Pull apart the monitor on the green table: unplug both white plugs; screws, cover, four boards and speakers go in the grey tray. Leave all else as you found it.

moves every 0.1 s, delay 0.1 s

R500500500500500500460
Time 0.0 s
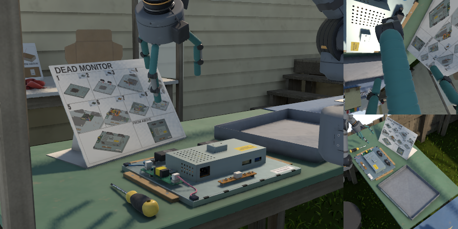C511 R497530497508583555403519486128e545446457

R499503500499509506460
R497508499497523515460
R496512499496532521460
R495513500496534523460
R495512499496535523460
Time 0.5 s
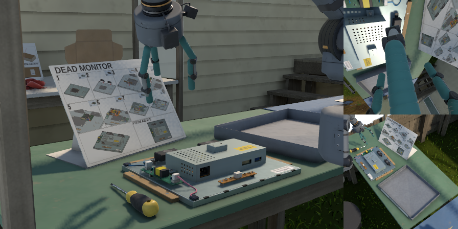C511 R495535496507588548405492528096e545447460

R495511499496534523460
R495512499496534522460
R496512499495535522460
R495512499495535521461
R495512499494536520500
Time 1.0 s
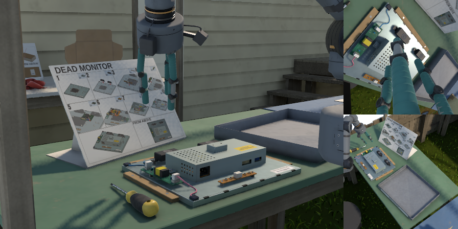C511 R492541496498592539452465581051e547449464

R494512499493536520500
R495511499492536519500e508506509
R496512500491537518500
R495512500491537518500
R495512499490537517500
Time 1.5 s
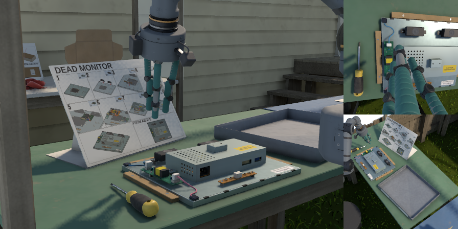C511 R489548496489595530528474592030e550452468

R495512498489537516500
R495514500489537515500
R495517501489537514500
R494523501489538511500
R494530502489539508500
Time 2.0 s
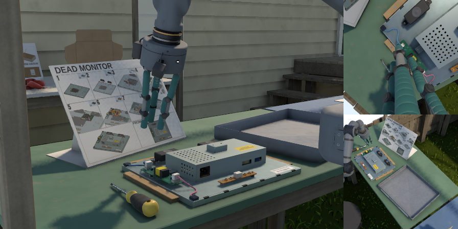C511 R486557495482596521586505552030e550456472

R495534503490534503500
R496532504491525499500
R498523503494515498500
R500510501
hold
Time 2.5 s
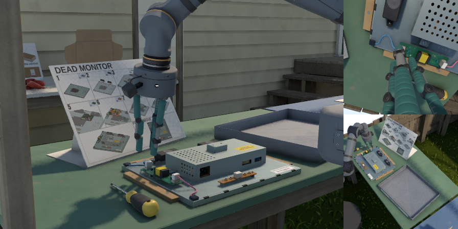C511 R485571497490599514599509512030e542466476

hold
R500501501500500500500
R498508502
R498515502
R499517501
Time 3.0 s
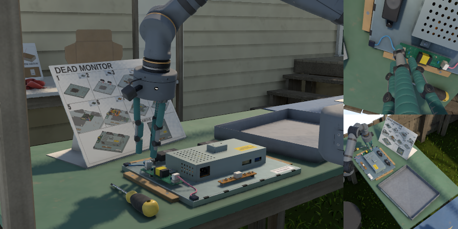C511 R485574497490599514599509512030e540468477

R499514502e498512502
R499509501
R500504500
hold
hold
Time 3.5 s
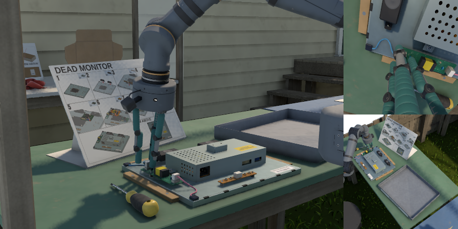C511 R484578497489598514599509512030e539472477

hold
R500500501500500500470
hold
R500500500
hold
hold
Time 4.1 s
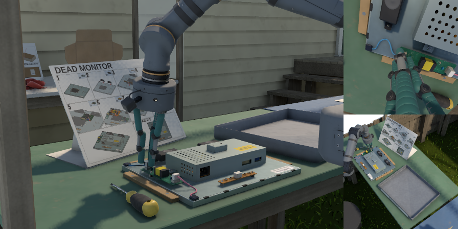C511 R484578498490598514599509512016e540472477

hold
hold
hold
hold
hold
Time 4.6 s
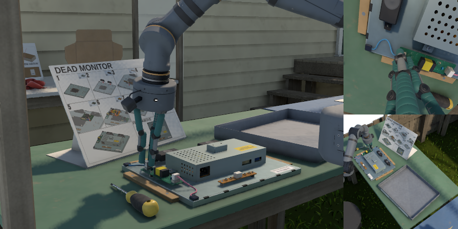C511 R484578498490599514599509512014e539472477

R499498500
R499497500
hold
R500498500
R500498500
R500497500
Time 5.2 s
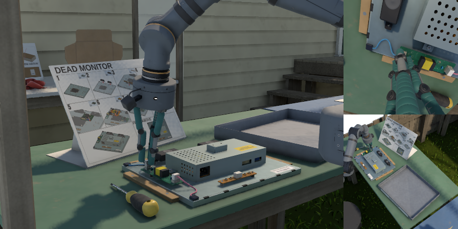C511 R484577498489598514599509512014e540471477

R500497500
R500495500
R499491503
R497489506
R492494515
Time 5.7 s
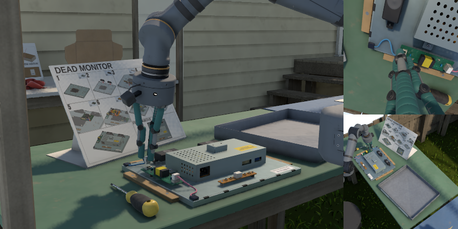C511 R484574499489598514599509512014e540469478

R488502521
R490511518
R495515510
R498514503
R500512501
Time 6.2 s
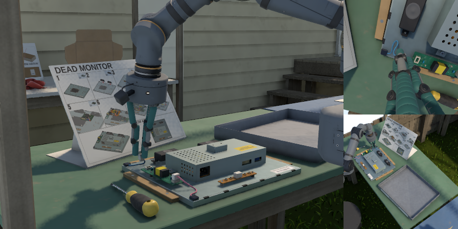C511 R480577506490599514599508512014e536475482

R500509501
R500505501500500500512
hold
hold
hold
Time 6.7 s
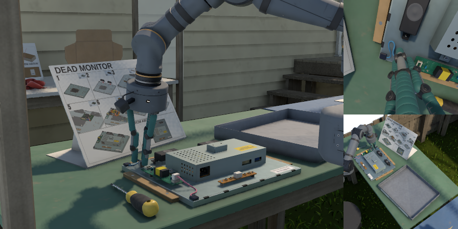C511 R480581506490598514599509512025e535476482

hold
hold
R500485499
R501470498500499500500
R507467491501492499500
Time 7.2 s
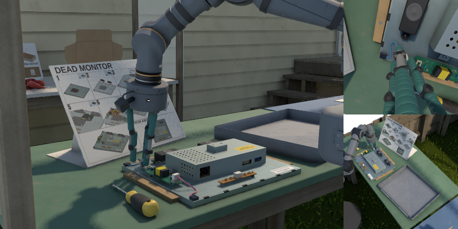C511 R479576506489598514599509513027e537472481

R513473481502483497500
R520483470503474495500
R525494463503467494503
R528499460503464494500
R528500459503464494500
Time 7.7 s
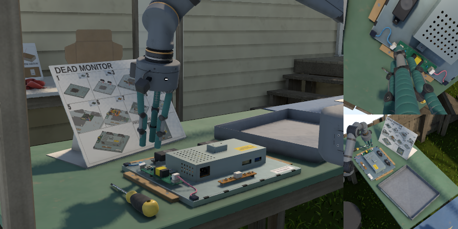C511 R489566492489598514584501554028e547460472

R527501460503465494500
R525503463503468495500
R518509474502477496500
R511514485501486497500
R504510494500494498500
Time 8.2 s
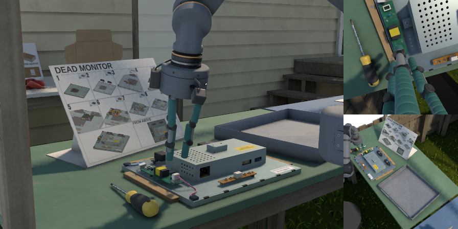C511 R502569474489598515543491590030e553455463

hold
hold
R500500500
R500502500
R499510501
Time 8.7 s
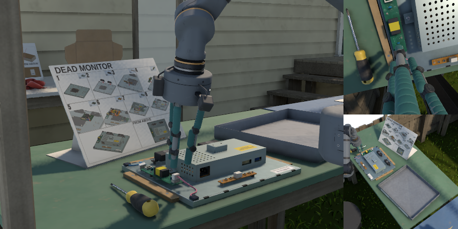C511 R502570473490598514540491591030e552456463

R499517502e494513502
R499518502e494513503
R499515502499500500500e494511503
R499509501
R500505501
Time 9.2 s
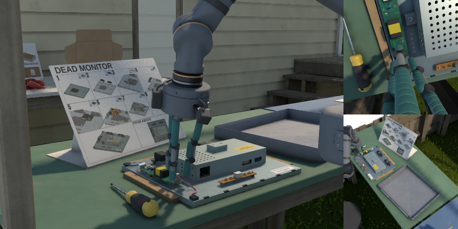C511 R502578474490599513540492591030e549461464

hold
hold
R500499500500500500470
hold
hold
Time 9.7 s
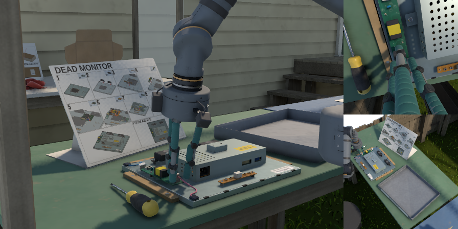C511 R502579474490599513540492591025e549462464

hold
hold
hold
hold
hold
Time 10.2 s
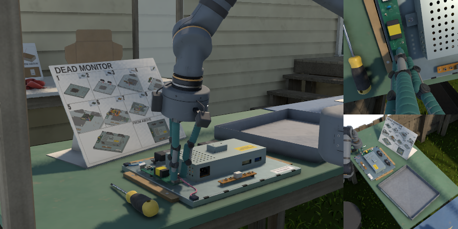C511 R502579474490599513540492591015e549462464

hold
hold
hold
R500498499
hold
R500497500
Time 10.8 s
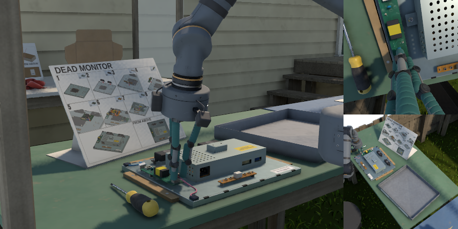C511 R502578474490599513540492591014e549461464

R500498500
R500497500
R500496500
R501495499
R502491498
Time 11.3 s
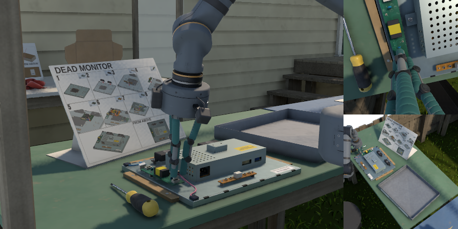C511 R502576474490599513540492591014e550460464

R505489495
R512494488
R517502483
R514509485
R507514492
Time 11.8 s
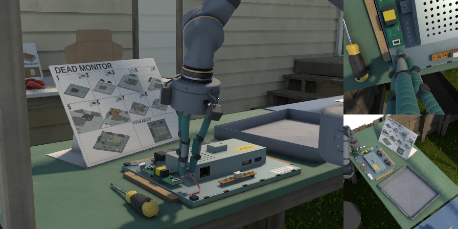C511 R508575468490598514540491591014e554457460

R502516497
R501514500
R501508500
R500503500500500501511
R500501500
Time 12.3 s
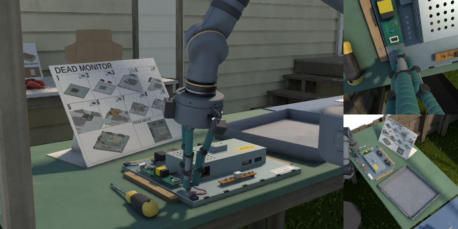C511 R509581467490599513540492591016e552461460

hold
hold
hold
hold
R500484500
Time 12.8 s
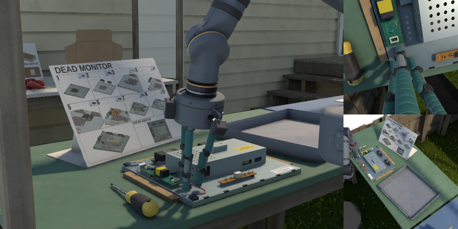C511 R509581467490599513540492591025e552461460

R499468499501498500500
R497466495505492499500
R495472492509484497500
R491481487514475496500
R489487484518469496539
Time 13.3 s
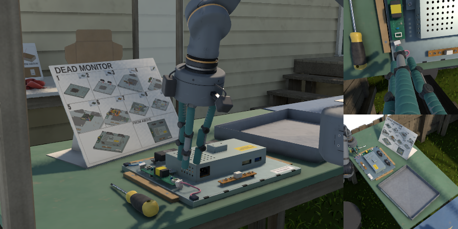C511 R506566464488597523517479596025e556452455

R488491482520467495500
R488493482520467494500
R488498483521468492500
R488501483522469491500
R488504482524471490500
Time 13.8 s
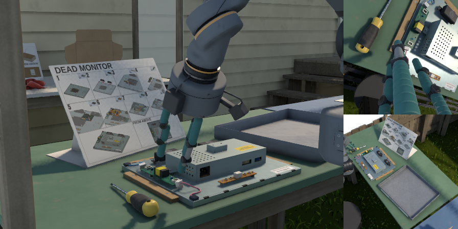C511 R500564454478585547457448574059e551455438

R489506483525473489500
R489509483526474488500
R489511484527475488500e484533455
R489513484527476488500
R490514484527476487500
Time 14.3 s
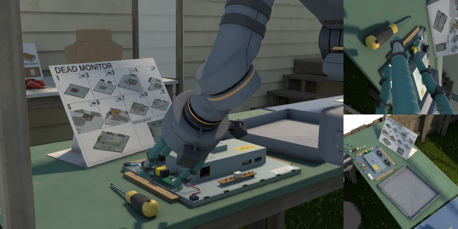C511 R494569445465562570421440513064e541471414

R490513485526478488500
R491511486524480490500
R495507491514488494500
hold
R500500501
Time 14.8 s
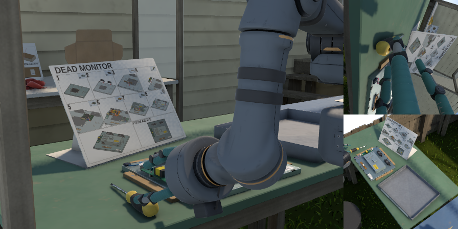C511 R491573440452544576415455472064e538485398

R500500501500500500500
hold
R500502501500500500488
R497509506
R494516512
